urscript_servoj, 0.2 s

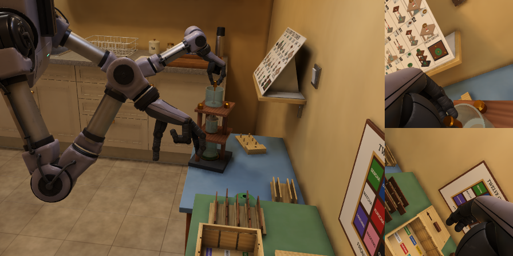R joints 12 16 139 -2 -109 -1, 430 -367 415, 7 -30 -95, 100 -4 8, 90, tips 15 -5 124, 25 99 125, 5 99 125, -11 40 66, -27 38 59. L joints 52 1 68 -2 -83 4, 715 295 399, 0 1 -100, -99 -10 0, 9, tips 15 -34 124, 21 -59 125, 5 -59 125, -11 -40 60, -27 -37 55. Torso joints 630. Base. Camera 300 -1056 792, 21 89 -40, 98 -21 5
servoj([0.2015, 0.2749, 2.4188, -0.0296, -1.8982, -0.0190]) # right
rq_move(17) # right
set_thumb([0.015, -0.005, 0.124]) # right
set_index([0.025, 0.099, 0.125]) # right
set_middle([0.005, 0.099, 0.125]) # right
set_ring([-0.011, 0.040, 0.066]) # right
set_little([-0.027, 0.038, 0.059]) # right
servoj([0.9046, 0.0252, 1.1845, -0.0434, -1.4485, 0.0734]) # left
rq_move(230) # left
set_thumb([0.015, -0.034, 0.124]) # left
set_index([0.021, -0.059, 0.125]) # left
set_middle([0.005, -0.059, 0.125]) # left
set_ring([-0.011, -0.040, 0.060]) # left
set_little([-0.027, -0.037, 0.055]) # left
set_torso([0.630])
set_base([0.000, 0.000, 0.0000])

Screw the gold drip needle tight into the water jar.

set_thumb([0.015, -0.005, 0.125]) # right
servoj([0.9489, 0.1214, 1.1372, 0.3248, -1.4873, -0.3573]) # left
rq_move(255) # left
set_thumb([0.018, -0.054, 0.116]) # left
set_index([0.020, -0.048, 0.121]) # left
set_middle([0.005, -0.051, 0.121]) # left
set_ring([-0.011, -0.041, 0.058]) # left
set_little([-0.027, -0.038, 0.053]) # left
set_base([0.000, 0.000, -0.0002])
